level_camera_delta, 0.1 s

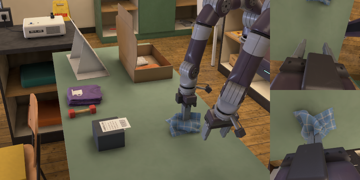R 211 763 1200, -1 100 1, -24 -1 97, 6. L 269 672 943, -9 93 36, 97 1 23, 60. Base. Camera 815, 0 47 89, 100 1 0

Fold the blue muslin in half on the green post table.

R500502500500500500497 L500500500 B500500500
